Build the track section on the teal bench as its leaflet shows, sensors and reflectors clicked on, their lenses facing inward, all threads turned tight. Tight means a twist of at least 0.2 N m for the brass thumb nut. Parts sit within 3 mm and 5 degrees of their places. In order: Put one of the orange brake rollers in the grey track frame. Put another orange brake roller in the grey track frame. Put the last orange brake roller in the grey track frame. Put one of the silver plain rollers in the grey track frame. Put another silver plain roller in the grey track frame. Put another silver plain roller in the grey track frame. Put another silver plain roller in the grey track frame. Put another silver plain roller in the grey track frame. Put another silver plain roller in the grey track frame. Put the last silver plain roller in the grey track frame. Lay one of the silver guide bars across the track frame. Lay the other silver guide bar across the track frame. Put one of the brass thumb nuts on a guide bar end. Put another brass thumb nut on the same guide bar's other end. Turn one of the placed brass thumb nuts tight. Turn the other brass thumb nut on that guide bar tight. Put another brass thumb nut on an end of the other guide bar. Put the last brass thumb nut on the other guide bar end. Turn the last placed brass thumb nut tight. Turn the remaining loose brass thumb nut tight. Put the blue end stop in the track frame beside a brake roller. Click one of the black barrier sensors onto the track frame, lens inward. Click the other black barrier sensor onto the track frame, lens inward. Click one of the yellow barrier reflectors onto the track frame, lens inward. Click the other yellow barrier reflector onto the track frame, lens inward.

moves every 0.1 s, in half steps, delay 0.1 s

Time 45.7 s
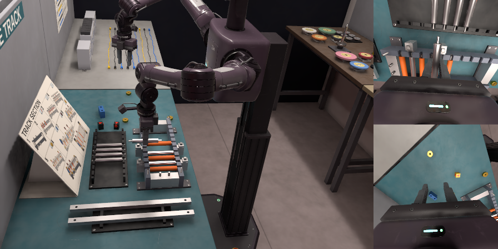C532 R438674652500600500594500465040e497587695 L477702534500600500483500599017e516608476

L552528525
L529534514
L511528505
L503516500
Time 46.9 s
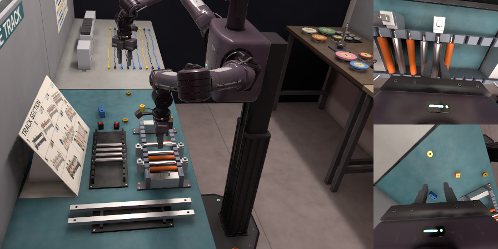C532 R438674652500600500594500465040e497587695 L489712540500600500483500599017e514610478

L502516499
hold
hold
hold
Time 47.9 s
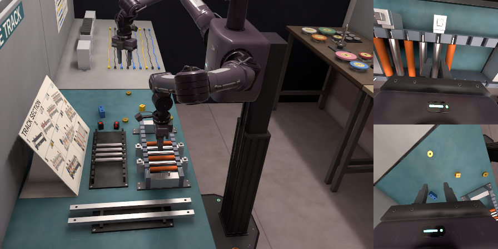C532 R438674652500600500594500465040e497587695 L488711539500600500484500599022e513610478

L447440481e510466500
L422458472e497474510
L406484468e481488518
L399496464e473496524
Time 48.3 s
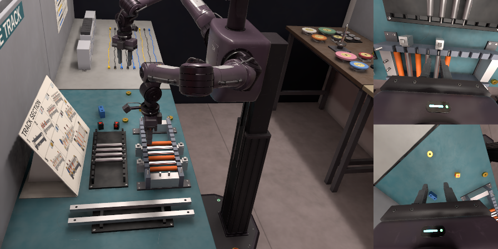C532 R438674652500600500594500465040e497587695 L472703534500600500483500599022e513605480

L399498464e468500527
L400498465e463502534
L405504466e459506539
L422526472e459518539
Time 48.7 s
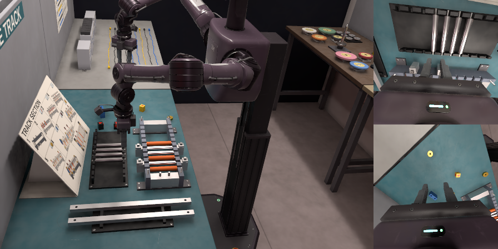C532 R438674652500600500594500465040e497587695 L452703527500600500483500599022e508605484

L441544478
L469546487
L492538496
L502522499
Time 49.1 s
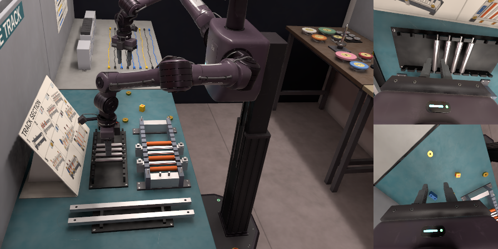C532 R437674652500600500594500465040e497587695 L441711523500600500483500599022e501610491

L504508499
hold
hold
hold
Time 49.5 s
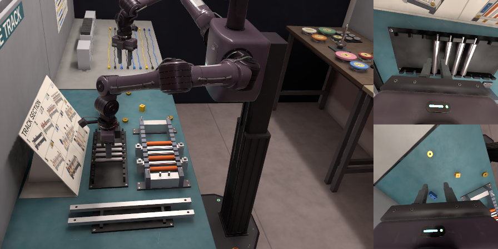C532 R438674652500600500594500465040e497587695 L441713523500600500483500599022e500611491

L502516499
L502534499502498499500
L503534500
L503524500501500502478
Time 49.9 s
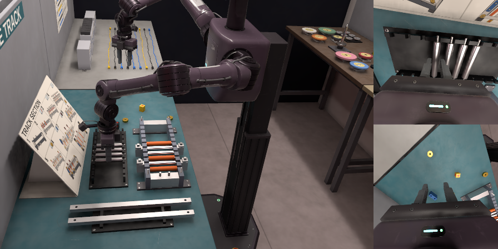C532 R438674652500600500594500465040e497587695 L441718523501600500483500598022e499614492

L503512500
L504506499
hold
hold
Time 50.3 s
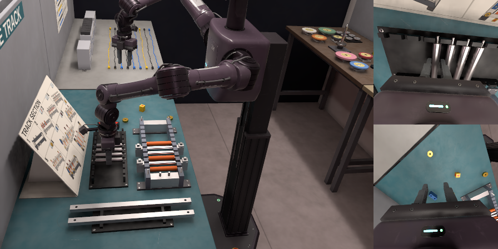C532 R438674652500600500594500465040e497587695 L441721523500600500483500599017e499616492

hold
L502498499
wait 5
L503498498
hold
hold
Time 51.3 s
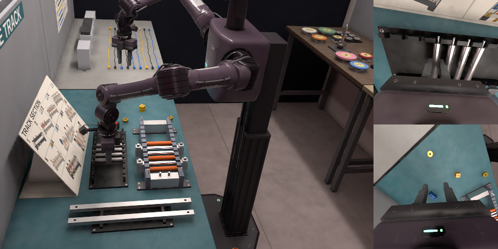C532 R438674652500600500594500465040e497587695 L441721523500600501483499599017e499616492

hold
L503482500
L504462499
L506434501
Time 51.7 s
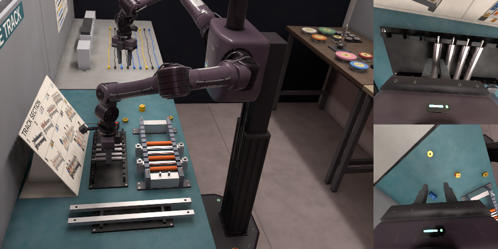C532 R438674652500600500594500465040e497587695 L441718523500600500483499599017e500614491

L513414508
L540428526e515460494
L567456546
L582480554
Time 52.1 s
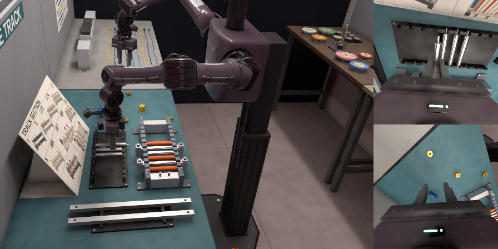C532 R438674652500600500594500465040e497587695 L449703529499600500483499599017e505606487

L586492559
L587498561
L587500561
L589502560e492498510
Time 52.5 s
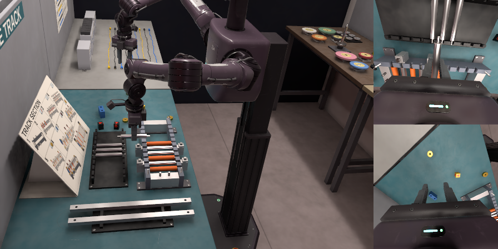C532 R438674652500600500594500465040e497587695 L465702541499600500483500599017e507606485

L586502559
L577508553
L566516544
L540522526
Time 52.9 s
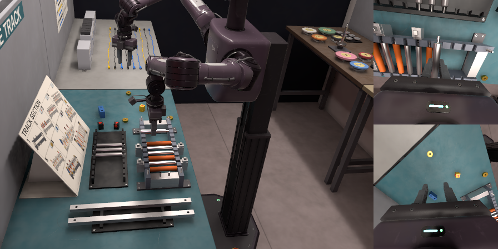C532 R438674652500600500594500465040e497587695 L484705554499600500483500599017e503607489

L517524510
L506518501
L502508499
L503502498
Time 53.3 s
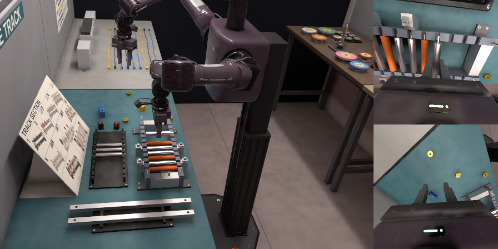C532 R438674652500600500594500465040e497587695 L486709556500600501483499599017e502609490

hold
hold
hold
hold
L502518499499500498500
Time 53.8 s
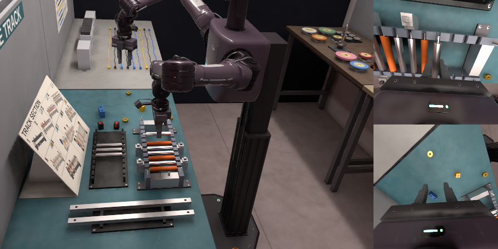C532 R438674652500600500594500465040e497587695 L486709555500600501483499599017e502609490

L504538499497500500510
L504532499498500501505
L502516499
L502504499
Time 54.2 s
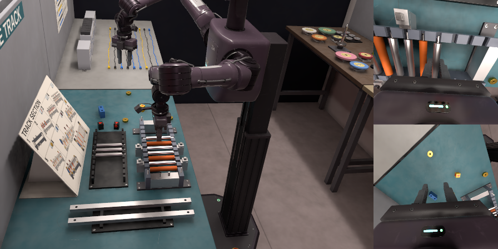C532 R438674652500600500594500465040e497587695 L486715556500600499483501599017e500613491

hold
hold
hold
hold
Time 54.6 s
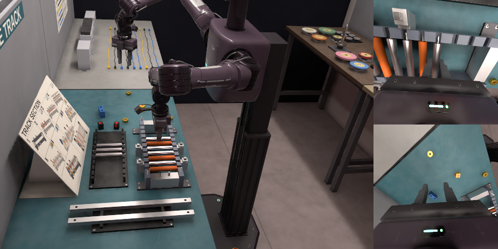C532 R438674652500600500594500465040e497587695 L486715556500600499483501599020e500613491

hold
hold
L503484498e503486500
L500466497e508476494
L488446494e515468487
